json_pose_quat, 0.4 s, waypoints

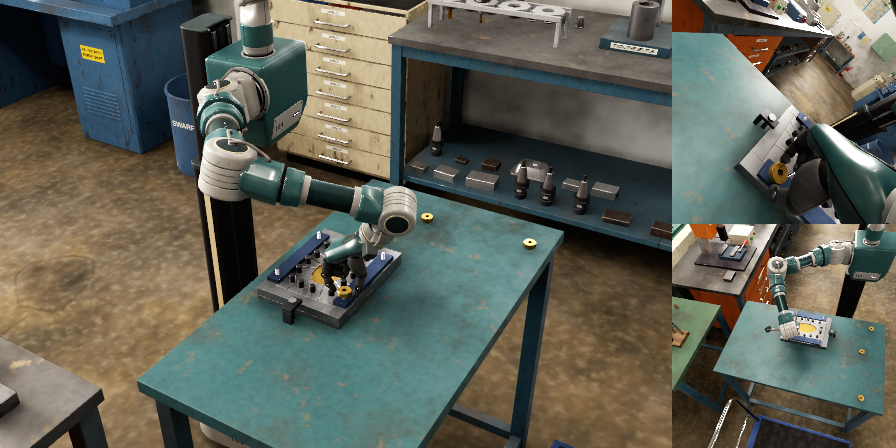R 455 -348 61, 0 1 -100, -99 -12 0, 19, tips 15 23 125, 15 71 125, 6 43 73, -10 41 65, -21 39 58. Base. Camera 1051 -1426 993, -42 74 -53, 88 48 -3
{"arm": {"position": [0.455, -0.348, 0.061], "rotation": [0.003, -0.748, 0.664, 0.003], "gripper": 0.019, "thumb": [0.015, 0.023, 0.125], "index": [0.015, 0.071, 0.125], "middle": [0.006, 0.043, 0.073], "ring": [-0.010, 0.041, 0.065], "little": [-0.021, 0.039, 0.058]}, "base": [0.000, 0.000, 0.000]}

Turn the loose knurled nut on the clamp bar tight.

{"arm": {"position": [0.455, -0.350, 0.062], "rotation": [0.001, -0.973, 0.232, 0.000], "gripper": 0.020, "index": [0.015, 0.070, 0.125], "middle": [0.006, 0.043, 0.074], "ring": [-0.010, 0.040, 0.066], "little": [-0.021, 0.039, 0.059]}}
